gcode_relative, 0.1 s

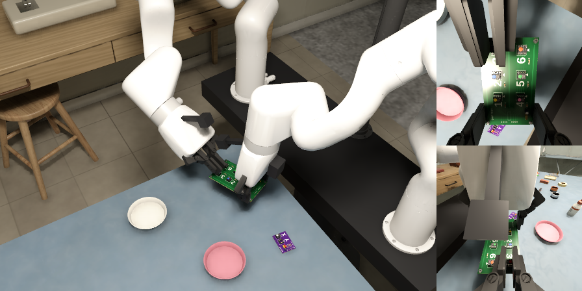R 415 -7 118, -28 82 -50, 94 33 3, 9. L 368 83 97, 3 -7 -100, -94 -33 0, 69. Camera 809 591 941, -38 -57 -73, -83 56 0

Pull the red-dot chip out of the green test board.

T1 G91 G1 X0.7 Y0.5 Z0.1 A-0.5 B1.7 C0.0 S0.0
T2 G91 G1 X0.0 Y-0.1 Z0.0 A0.0 B0.0 C0.0 S59.0
